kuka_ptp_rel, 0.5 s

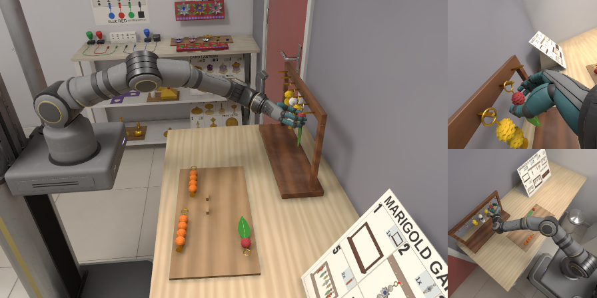R joints 12 64 42 69 52 -66 18, 740 -1 227, 96 0 -27, -2 -100 -7, 32, tips 12 17 104, 18 62 105, 3 62 105. Torso joints 588. Base. Camera 449 -884 703, 6 84 -55, 100 -8 -2

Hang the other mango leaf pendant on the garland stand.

PTP_REL {A1 5.82, A2 -10.37, A3 0.89, A4 18.55, A5 0.38, A6 -3.08, A7 3.71}
GRIP(32.0)
